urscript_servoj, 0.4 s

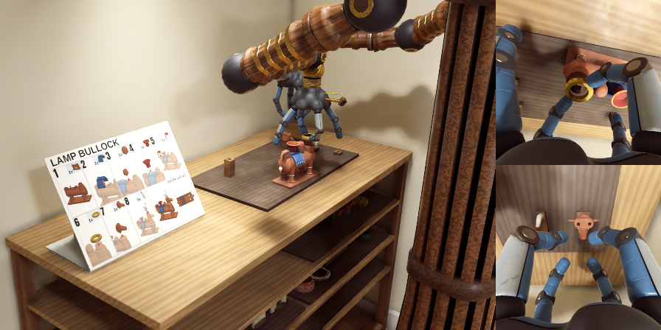R joints 39 66 -84 65 65 -85 60, 817 -323 1009, 0 0 -100, 83 -56 0, 54, tips 0 -37 179, 36 0 179, 0 36 179, -36 0 179. L joints 8 61 -89 90 60 -91 57, 582 -148 1008, 0 0 -100, -92 40 0, 41, tips 0 31 162, 116 0 177, 0 -29 164, -116 0 177. Torso joints 548. Base. Camera -652 1270 1654, 68 -63 -37, -67 -74 2
servoj([0.6795, 1.1484, -1.4596, 1.1395, 1.1368, -1.4854, 1.0436]) # right
rq_move(185) # right
set_thumb([0.000, -0.037, 0.179]) # right
set_index([0.036, 0.000, 0.179]) # right
set_middle([0.000, 0.036, 0.179]) # right
set_ring([-0.036, 0.000, 0.179]) # right
servoj([0.1443, 1.0572, -1.5457, 1.5624, 1.0518, -1.5839, 0.9972]) # left
rq_move(201) # left
set_thumb([0.000, 0.031, 0.162]) # left
set_index([0.116, 0.000, 0.177]) # left
set_middle([0.000, -0.029, 0.164]) # left
set_ring([-0.116, 0.000, 0.177]) # left
set_torso([0.548])
set_base([0.000, 0.000, 0.0000])

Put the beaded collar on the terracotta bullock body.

set_thumb([0.000, -0.037, 0.180]) # right
servoj([0.1529, 1.0529, -1.5670, 1.5906, 0.9951, -1.5676, 1.0237]) # left
rq_move(220) # left
set_thumb([0.000, 0.027, 0.160]) # left
set_middle([-0.001, -0.023, 0.160]) # left
set_base([0.000, 0.000, -0.0002])
